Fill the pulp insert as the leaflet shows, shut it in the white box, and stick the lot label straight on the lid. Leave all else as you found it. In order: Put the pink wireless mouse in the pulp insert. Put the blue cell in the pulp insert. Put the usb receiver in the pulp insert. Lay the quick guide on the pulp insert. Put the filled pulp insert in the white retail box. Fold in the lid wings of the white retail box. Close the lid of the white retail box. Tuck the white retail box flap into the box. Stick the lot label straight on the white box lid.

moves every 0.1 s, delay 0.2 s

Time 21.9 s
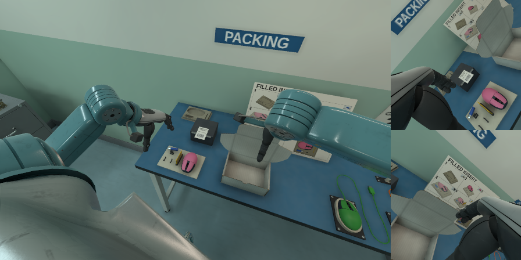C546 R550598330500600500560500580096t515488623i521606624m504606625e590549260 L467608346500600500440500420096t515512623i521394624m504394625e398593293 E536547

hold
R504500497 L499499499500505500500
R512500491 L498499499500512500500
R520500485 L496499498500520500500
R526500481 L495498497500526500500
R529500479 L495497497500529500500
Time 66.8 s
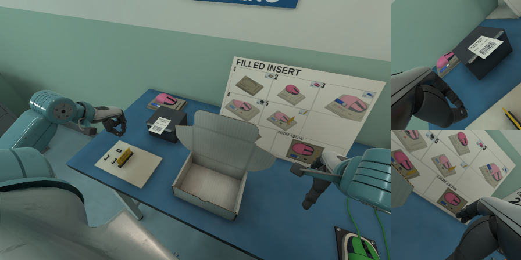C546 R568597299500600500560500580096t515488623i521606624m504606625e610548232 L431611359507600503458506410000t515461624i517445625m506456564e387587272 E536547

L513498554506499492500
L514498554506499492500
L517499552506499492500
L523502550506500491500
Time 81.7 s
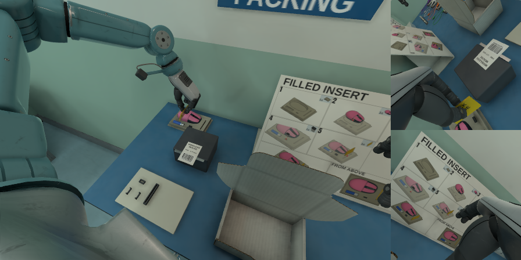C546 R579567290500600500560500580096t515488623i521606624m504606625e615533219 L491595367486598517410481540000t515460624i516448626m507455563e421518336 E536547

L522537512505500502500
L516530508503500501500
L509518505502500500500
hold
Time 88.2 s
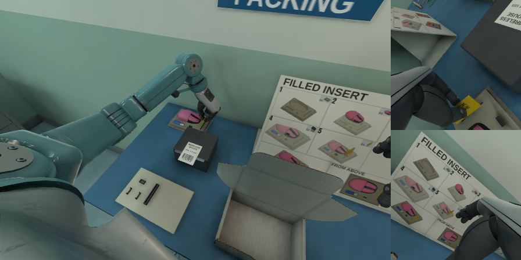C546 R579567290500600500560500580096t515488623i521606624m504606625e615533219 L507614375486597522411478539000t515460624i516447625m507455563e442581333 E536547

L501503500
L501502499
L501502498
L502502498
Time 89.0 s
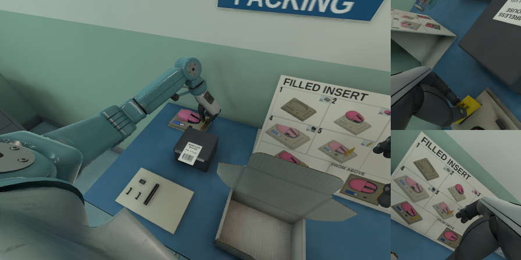C546 R579567290500600500560500580096t515488623i521606624m504606625e615533219 L508616375488597521411481540000t515460624i516447625m507455563e442582333 E536547

L496501503491499491500
L496501504491499492500
L497502505490499493500
L497502504491499493500
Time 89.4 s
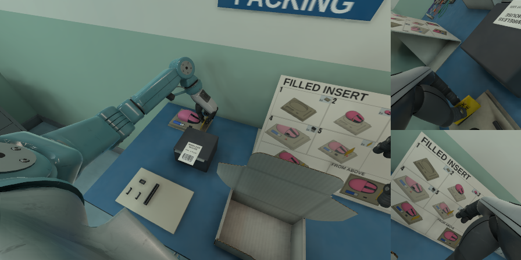C546 R579567290500600500560500580096t515488623i521606624m504606625e615533219 L507616375498599511409494541000t515460624i516447625m507455563e441582332 E536547

L497503504492500493500
L497504503494500495500
L499504502497500498500
L500505501499500501500
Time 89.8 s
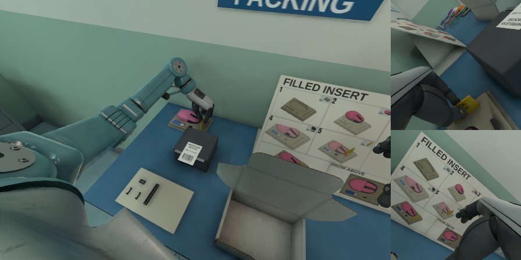C546 R579567290500600500560500580096t515488623i521606624m504606625e615533219 L506617376509600497409509540000t515460624i516447626m507455563e443582333 E536547

L500505500
L500503500
L500501500500500500500
hold
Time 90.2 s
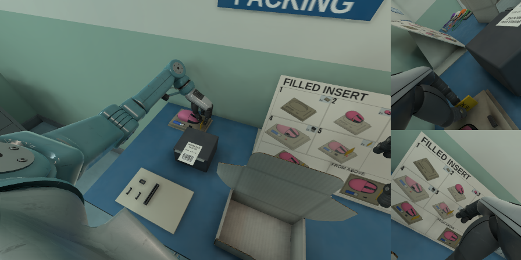C546 R579567290500600500560500580096t515488623i521606624m504606625e615533219 L506620377510599494409511539000t516460624i516447626m507455563e444581333 E536547

hold
Lt501493498i501508498
Lt500499500i500501500
Lt500501500i500499500
Lt500501500
Lt501501499i500497499
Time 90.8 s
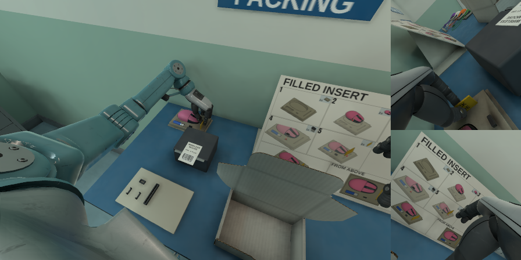C546 R579567290500600500560500580096t515488623i521606624m504606625e615533219 L506619377510599494409511539000t515461624i516447626m507455563e444581333 E536547

Lt500502500i499495500
Lt500506500i499490499m500501503
Li499492499m500501507
Lt500503500i499496500m500500505
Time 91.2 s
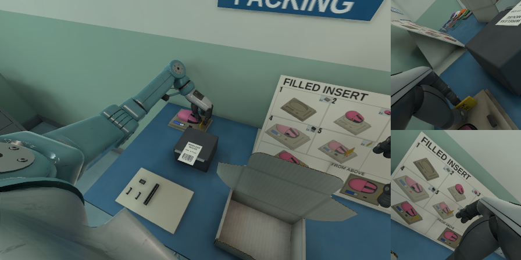C546 R579567290500600500560500580096t515488623i521606624m504606625e615533219 L506620377510599494409511539000t515463624i516445626m507455563e444581333 E536547

Lm500500503
Lm500500502
Li500501500
Lm500500502
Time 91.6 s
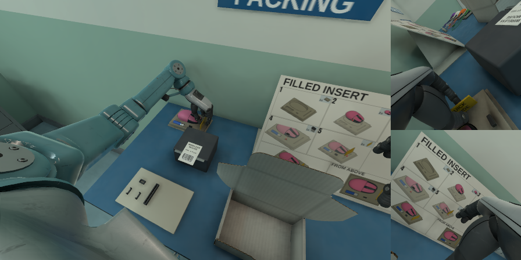C546 R579567290500600500560500580096t515488623i521606624m504606625e615533219 L506620377510599494409511539005t515468624i515438626m507456569e444581333 E536547

Lm500500502
L500498500m500500502
L500494500m499500502
L500489500m499500502
L500485500m500500502
L500484500m500500502
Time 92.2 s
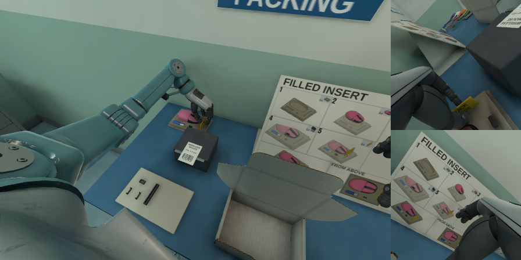C546 R579567290500600500560500580096t515488623i521606624m504606625e615533219 L506618377510599494409511540005t515468624i515439625m506457572e444581333 E536547

L500487500
L500492500
hold
hold
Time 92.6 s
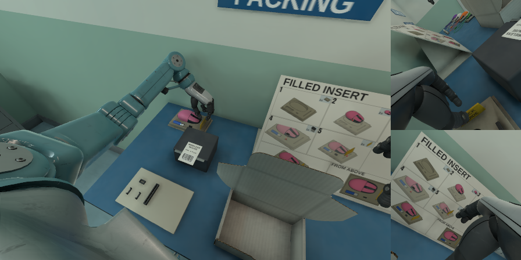C546 R579567290500600500560500580096t515488623i521606624m504606625e615533219 L506612377510599494409511539005t515468624i515439625m506457574e443579334 E536547

hold
L493492504500501499500
L485486509499502498500
L476488514499503496500
L471496516499504496500
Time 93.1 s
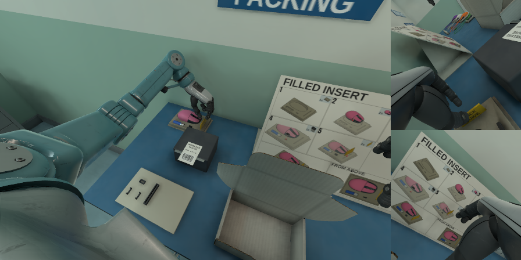C546 R579567290500600500560500580096t515488623i521606624m504606625e615533219 L504609378511599494409512540005t515468624i515439625m506457574e443577335 E536547

L474504515499503497500
L482510510499502498500
L491508505
hold
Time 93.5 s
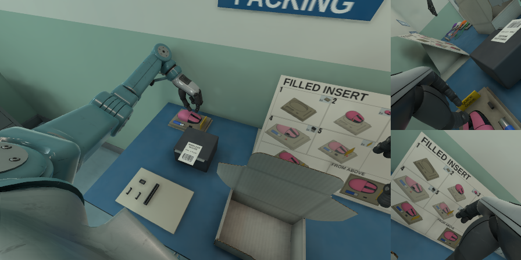C546 R579567290500600500560500580096t515488623i521606624m504606625e616533219 L494608383515598492412517544005t515468624i515439625m506457574e441573337 E536547

hold
L500500500500500500500
hold
hold
Li500499500
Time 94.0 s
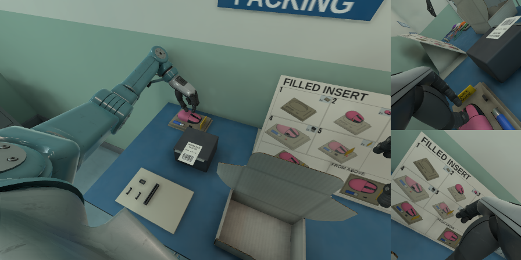C546 R579567290500600500560500580096t515488623i521606624m504606625e615533219 L492610385516598491412518545005t515468624i515439625m506457574e442572338 E536547

Lt500508502i499489501m500499505
Lt498530502i499465498m499489522
Lt498549495i502448490m497454539
Lt500556483i502448483m498423529
Lt500540481i504469486m499426508
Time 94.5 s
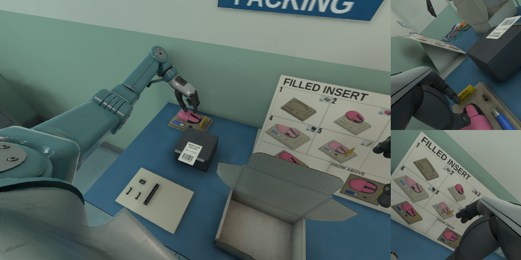C546 R579567290500600500560500580096t515488623i521606624m504606625e615533219 L492610385516598491412518545023t515478626i515425626m506455583e442572338 E536547

Li505483489
Lt501507493
Lt501503497
L500501500
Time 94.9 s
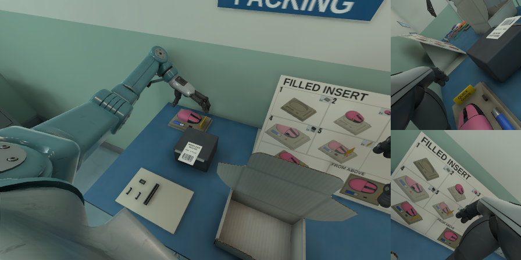C546 R579567290500600500560500580096t515488623i521606624m504606625e615533219 L492610385516598491412518545096t514534609i519374610m504373610e442572338 E536547

L500509500
L500518500
L500521500
L500519500
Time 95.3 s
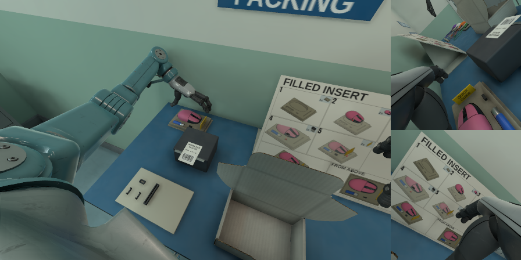C546 R579567290500600500560500580096t515488623i521606624m504606625e615533219 L492612385516598491412518544096t515536607i521371607m504370608e442573337 E536547

L500518500
L500516500
L500510500
hold
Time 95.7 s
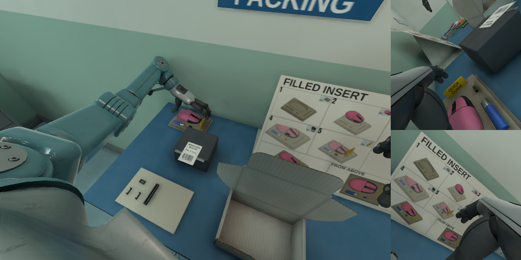C546 R579567290500600500560500580096t515488623i521606624m504606625e615533219 L492620385516598491412519545096t515536607i521371607m504370608e444574337 E536547

hold
hold
Lt500495505i500505505m500505505
hold
Lm500506505
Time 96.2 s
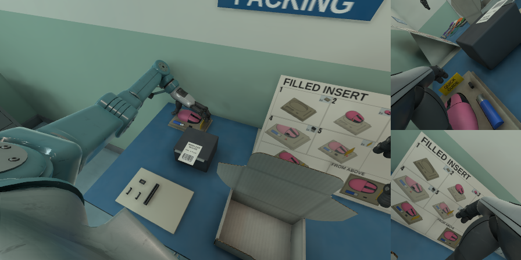C546 R579567290500600500560500580096t515488623i521606624m504606625e615533219 L492622385516598491412518545096t515536607i521371607m504370608e444575337 E536547

Li500506504m500506504
Lt500502497i500506504m500506504
Lt500502497i500505504m500505504
Li500504503m500505504
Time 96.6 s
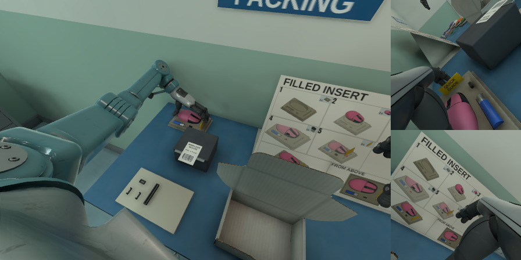C546 R579567290500600500560500580096t515488623i521606624m504606625e615533219 L492622385516598491412518545096t515532611i521378613m504378615e444575337 E536547

Li500499499m500505504
Lm500506504
Lt500498502i500503502m500502500
Lt500490507i500510505m500505500
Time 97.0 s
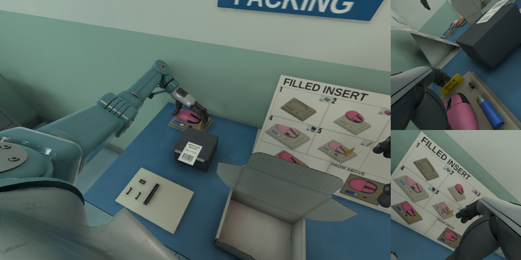C546 R579567290500600500560500580096t515488623i521606624m504606625e615533219 L492622385516598491412518545096t515534608i521380615m504383620e444575337 E536547

Lt501480512i499518507m500509501
Lt501472513i499523506m500514502
Lt501473512i499521506
Lt501471512i499523507m500516503
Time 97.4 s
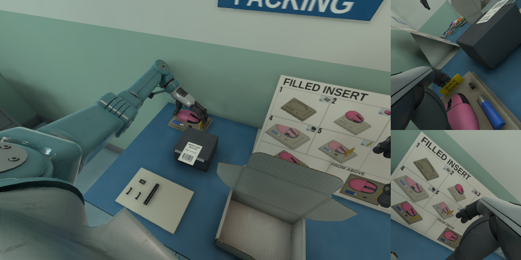C546 R579567290500600500560500580096t515488623i521606624m504606625e615533219 L492622385516598492412518545096t515531612i521384617m504385620e444575337 E536547

hold
Li500525508
Lt500473510m500518503
Lt499474509
Li499526507
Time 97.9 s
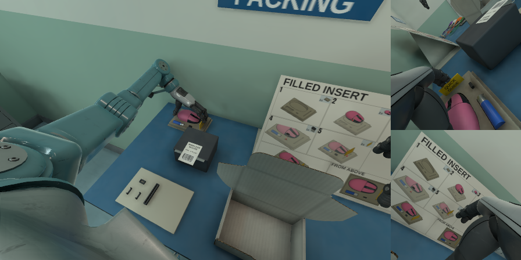C546 R579567290500600500560500580096t515488623i521606624m504606625e615533219 L492622385515599492412517545096t516528614i521383617m504384620e444574337 E536547

Lm501518503
Lt499475509
Lt498476509m501519503
hold
Lm500519504
Lt498477509
Lm500520504
Li500526507
Lt498478508
hold
Lt497478508i499526507
Lt497479508
Li499527507
Lm500520503
Lt497480507
Lm501521503
Lt497481507
hold
Lt496482507
hold
hold
Lt496483507
Lm500522504
Li500528507
Lt496484506
Lm500522503
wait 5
Lm500523503
Li499528507
Lt496483506
hold
hold
Lt497484506i499529507
hold
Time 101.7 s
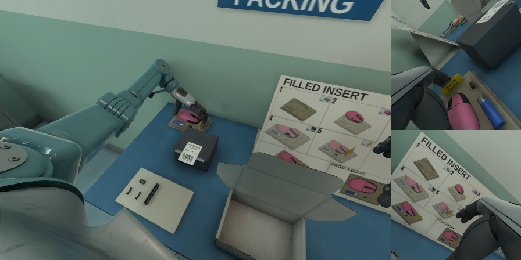C546 R579567290500600500560500580096t515488623i521606624m504606625e615533219 L492622385515598492412517545096t516528614i522384617m504385621e444575337 E536547

Lm500524504
hold
hold
hold
hold
hold
Li500530507
hold
Lm501525503
hold
hold
hold
hold
Lm500524503
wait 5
L500499499
L500496499
L500493499i499530507
L500491500
L500487500
L500482500i499531507
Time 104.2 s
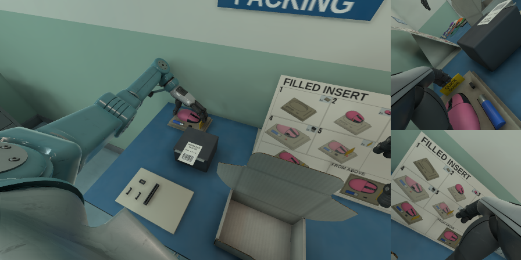C546 R579567290500600500560500580096t515488623i521606624m504606625e615533219 L492620385516598491412518545096t516528614i522384618m505385621e444575337 E536547

L496475501
L491468503
L480464506
L468463506
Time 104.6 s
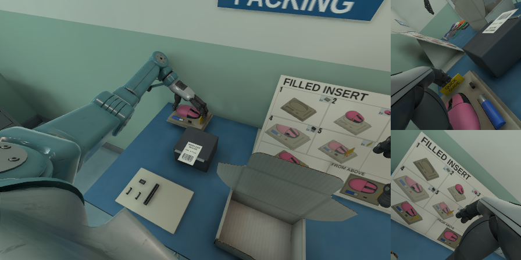C546 R579567290500600500560500580096t515488623i521606624m504606625e615533219 L491613385516598491412518545096t516528614i522384618m505385621e442573337 E536547

L460466498e468488500
L459472489e456492494
L468489482e457498488
L481504481e467504486
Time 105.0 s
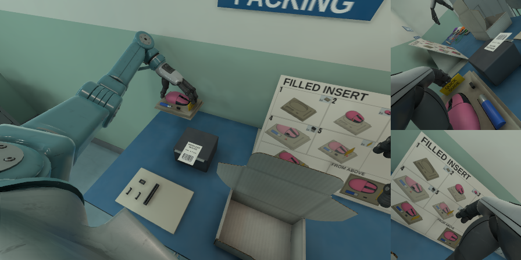C546 R579567290500600500560500580096t515488623i521606624m504606625e615533218 L479597386516598492412518544096t516528614i522384618m505385621e433567338 E536547

L492507488
L498503496t497483506
hold
hold
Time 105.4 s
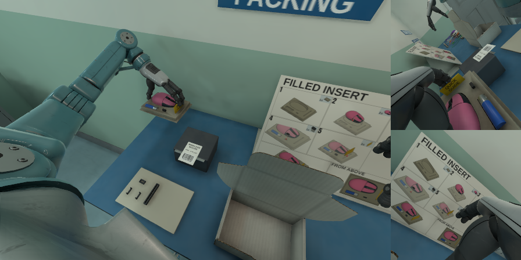C546 R579567290500600500560500580096t515488623i521606624m504606625e615533219 L469596380516598492412518544096t516528614i522384618m505385621e419568334 E536547

Lt497483507
Li499532508
R500501500 L500498500
Re500498499 L500495500e502498499
Re499497498 L500493500m500523503e503495499
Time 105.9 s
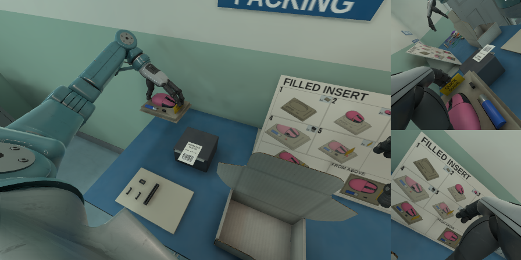C546 R579567290500600500560500580096t515488623i521606624m504606625e615533219 L469596380516598491412518545096t517528615i522384618m505385621e419568334 E536547

Re499496497 L500491500i499532507e503493499
Re499495497 L499489500e503490499
Re498494496 L500488500t496483506e504488498
R500501500e498492496 L500485500e504486498
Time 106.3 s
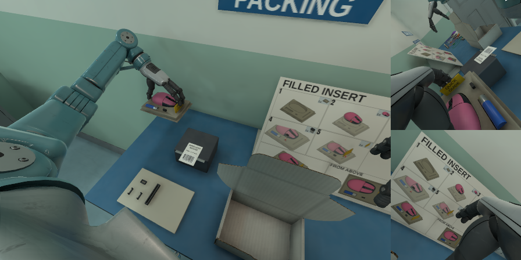C546 R580569291500600500560500580096t515488623i521606624m504606625e616534219 L470595380516598491412519545096t517529615i523384618m505385621e421568335 E536547

Re498492496 L500484500e504484498
Re497492495 L500482500e504482498
Re497490495 L500481500e504480498
Re497490495 L500480500501500500500e504480498
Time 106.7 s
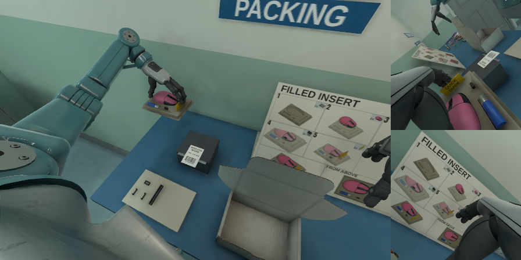C546 R581576293500600500560500580096t515488623i521606624m504606625e616536219 L471595382516598491412518545096t517528614i523384618m505385621e424568336 E536547

Re497490495 L500479500e504479498
Re497490496 L500478500500500500500e504477498
Re497490496 L500478500e505477499
Re497490496 L500477500e505477499
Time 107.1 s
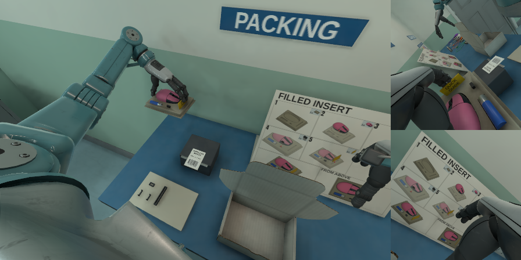C546 R583584295500600500560500580096t515488623i521606624m504606625e617541220 L473595385516598492412518545096t517528614i523384618m505385621e428568338 E536547

Re496489496 L500478500e504477499
Re496489497 L500479500e504477499
Re496489497 L500480500i499533507e504477499
Re496489497 L500479500e504477499
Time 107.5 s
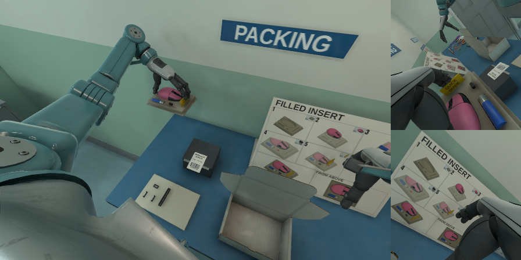C546 R585593298500600500560500580096t515488623i521606624m504606625e617545221 L475594387517598492412519545096t517528614i523384618m505385621e431567340 E536547

Re496489497 L501480500e504477499
Re496489497 L500480500e503477499
Re496489498 L500481500e503477499
Re496489498 L500482500e504477499
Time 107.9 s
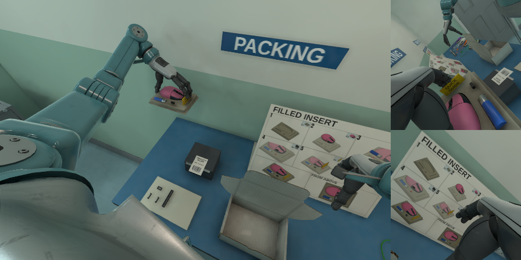C546 R587602300500600500560500580096t515488623i521606624m504606625e617549222 L477595389517598492412519545096t517528614i523384618m505385621e435566341 E536547

R500499500e496488498 L500483500e504477498
Re496489498 L500485500e503479499
Re497491499 L500487500e503483499
Re498494499 L500489500e503488500
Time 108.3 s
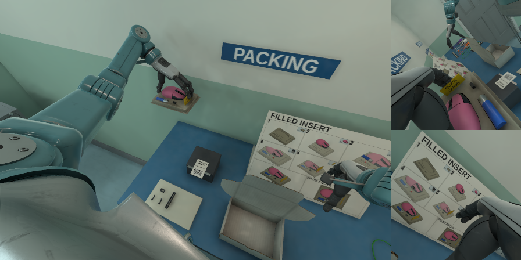C546 R588611302500600500560500580096t515488623i521606624m504606625e616553223 L478596391517598492412519545096t517528614i523384618m505385621e437565342 E536547

Re499495499 L500490500e502490500
R500499500 L500492500m500522503e502492500
R500498500 L500494500e502494500
L500496500
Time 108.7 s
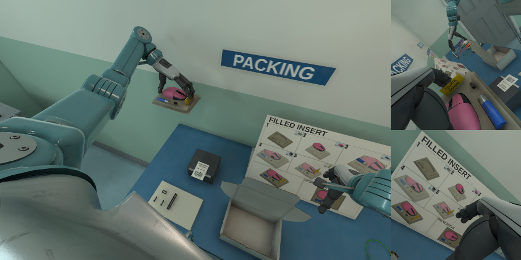C546 R589617303500600500560500580096t515488623i521606624m504606625e616556223 L479597392516598492412518545096t517528614i523384618m505385621e439565343 E536547

L500498500
hold
hold
hold
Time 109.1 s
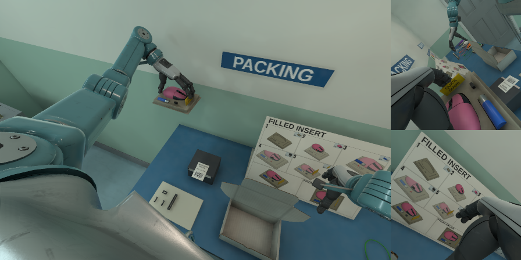C546 R589618303500600500560500580096t515488623i521606624m504606625e616556223 L479597392517598492412518545096t517528614i523384618m505385621e440565343 E536547

hold
E490503
E466511
E433521
E402531
E380537
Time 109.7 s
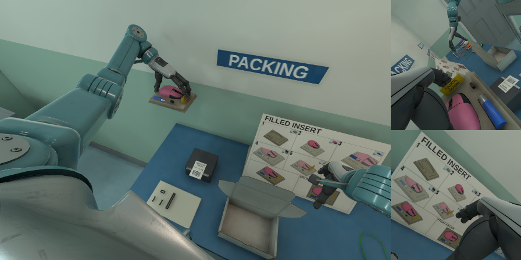C548 R583617310500600500553500585096t515488623i521606624m504606625e616556233 L466597391517598493409518537096t517528614i523384618m505385621e431564338 E532548

E373540
E383537
E407529
E442518
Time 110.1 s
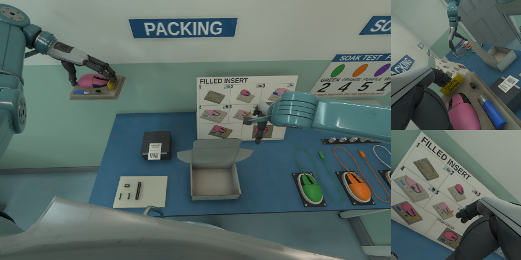C557 R535615345500600500505500600096t515488623i521606624m504606625e602554294 L394594358518598502402518488096t517528614i523384618m505385621e389562295 E502557

hold
hold
hold
hold
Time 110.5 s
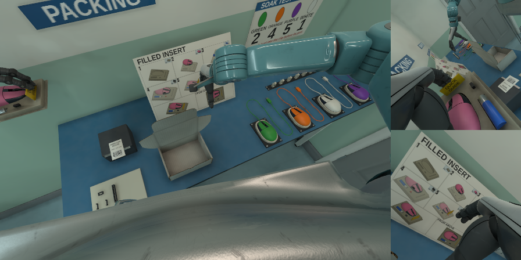C562 R506614352500600500480500598096t515488623i521606624m504606625e584553320 L366593329517598507409518464096t517528614i523384618m505385621e378561267 E488562

hold
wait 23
L512503494e497516484
L527506486499499501500e493529465
L539510478e489528451
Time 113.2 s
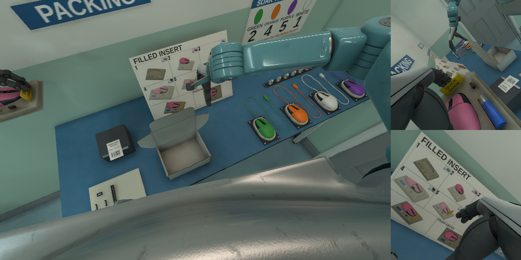C562 R505614352500600500478500598096t515488623i521606624m504606625e583552321 L367593327517598507409518463096t517528614i523384618m505385621e377563263 E487562

L547511474e490521448
L551512473
L552511473499500500500
L551511473
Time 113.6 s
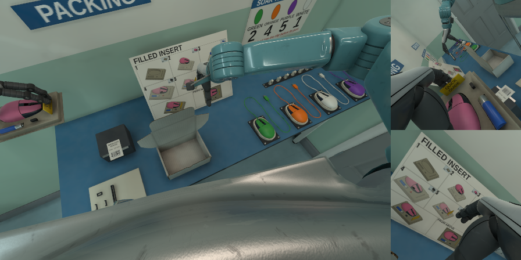C562 R505614352500600500478500598096t515488623i521606624m504606625e583552321 L386598317515599506409516462096t517528614i523384618m505385621e373574243 E487562

L550511473
L550512473500500500500
L550512473
L550512473499499500500
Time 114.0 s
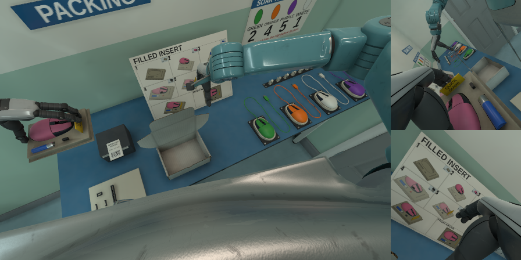C562 R505614352500600500478500598096t515488623i521606624m504606625e583552321 L407603305513599506409514461096t517528614i523384618m505385621e374579229 E487562

L550511474
L551511474500500500500
L550512474500500500500
L550514477499500501500
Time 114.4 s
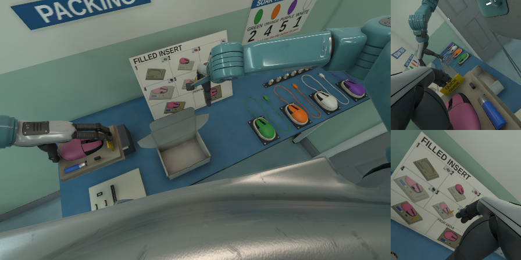C562 R505614352500600500478500598096t515488623i521606624m504606625e583552321 L428609293512599505409513460096t517528614i523384618m505385621e378584220 E487562

L551516482
L550520492500499500500e529530507
L549524503500499500500
L545528514499500501500
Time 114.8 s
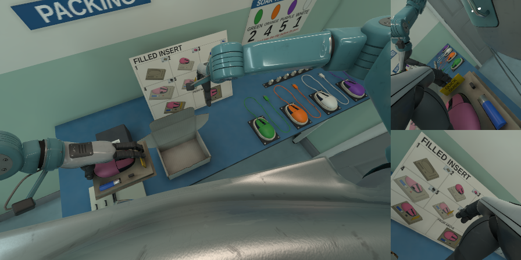C562 R505614352500600500478500598096t515488623i521606624m504606625e583552321 L450616286511599504409512459096t517528614i523384618m505385621e386593219 E487562

L541531522499500501500
L538532527
L537532528500499501500
L536532529
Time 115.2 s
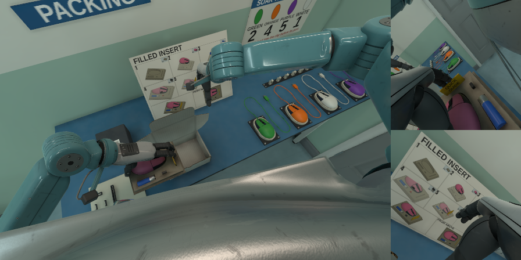C562 R505614352500600500478500598096t515488623i521606624m504606625e583552321 L468629294509600503409510459096t517528614i523384618m505385621e402604229 E487562

L535531528e536512521
L529526524e531508517
L521520518500500501500
L511511509
